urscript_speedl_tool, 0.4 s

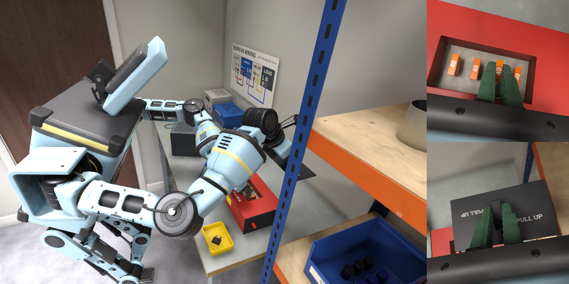R 254 418 584, 61 76 24, 35 1 -94, 13. L 158 651 694, 61 75 24, 36 1 -93, 8. Base. Camera 746, 1 52 85, 100 -2 0

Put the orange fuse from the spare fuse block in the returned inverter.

speedl(in_tool([0.000, 0.000, 0.000, 0.00, 0.00, 0.00]), a=5) # right
rq_move(255) # right
speedl(in_tool([-0.015, 0.000, 0.016, 0.00, 0.00, 0.00]), a=5) # left
rq_move(255) # left
set_base([0.000, 0.000, 0.000])
